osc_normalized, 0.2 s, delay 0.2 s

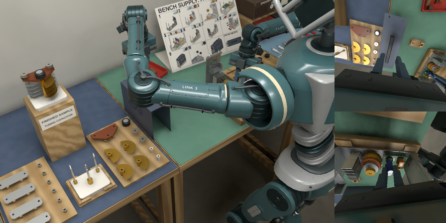R 353 -18 94, -13 33 -94, -94 -35 0, 16. L 502 330 242, 0 0 -100, 0 -100 0, 30. Base. Camera -459 839 1001, 63 -40 -67, -57 -82 -4

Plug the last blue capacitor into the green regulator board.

[0.003, 0.000, -0.007, 0.007, 0.000, 0.000, 1.00, 0.000, 0.000, 0.000, 0.000, 0.000, 0.000, 0.45, 0.000, 0.000, 0.000]
